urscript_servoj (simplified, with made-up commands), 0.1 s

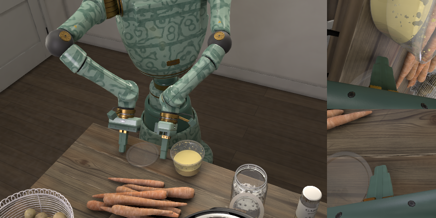R joints 100 42 -138 110 -164 75 108, 487 -313 18, 48 -31 -82, -55 -83 0, 0. L joints 73 -14 -102 48 -152 45 135, 573 -180 19, 57 -38 -73, 62 -39 68, 0. Torso joints 373. Camera 1424 -373 974, -74 18 -65, 29 95 -6
right: servoj([1.7437, 0.7331, -2.4075, 1.9270, -2.8613, 1.3115, 1.8790])
right: rq_move(255)
left: servoj([1.2655, -0.2502, -1.7870, 0.8409, -2.6475, 0.7865, 2.3633])
left: rq_move(255)
set_torso([0.373])

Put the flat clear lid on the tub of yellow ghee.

right: servoj([1.7389, 0.7311, -2.4062, 1.9225, -2.8617, 1.3090, 1.8812])
left: servoj([1.2565, -0.2546, -1.7875, 0.8290, -2.6508, 0.7792, 2.3639])
